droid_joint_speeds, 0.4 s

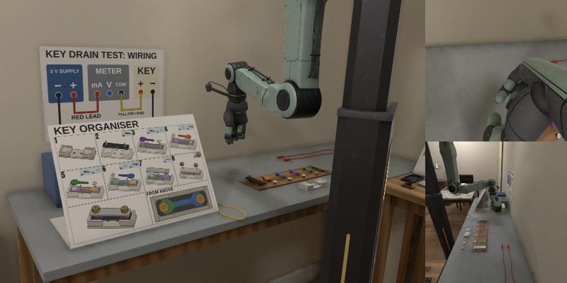R joints 37 -9 114 -8 -93 37, 357 -206 925, -9 39 -92, 23 -89 -40, 9, tips 22 36 129, 23 76 131, 8 52 89, -13 49 80. Torso joints 828. Base. Camera -212 1064 1265, 43 -87 -23, -89 -45 3

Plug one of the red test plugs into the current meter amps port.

[0.64, 0.07, -0.17, 0.20, 0.46, -1.02, 0.92, 0.000, 0.000, 0.000, 0.000, 0.000, 0.000, 0.000, 0.000, 0.000, 0.000, 0.000, 0.000, 0.000, 0.000, 0.000, 0.000]
